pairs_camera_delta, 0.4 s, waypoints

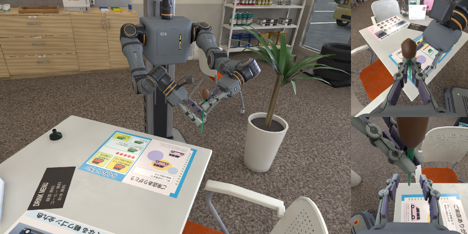R 94 0 970, 71 69 9, -36 47 -81, 50. L 112 -48 938, -78 62 -11, -48 -47 74, 6. Camera 688, 4 -86 -51

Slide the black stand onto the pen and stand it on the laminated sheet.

R: position x=-6 y=-6 z=-1 rotation rx=-0.1 ry=+0.1 rz=+0.0 grip=+2 | L: position x=+0 y=+0 z=+0 rotation rx=-0.1 ry=-0.1 rz=+0.0 grip=-6
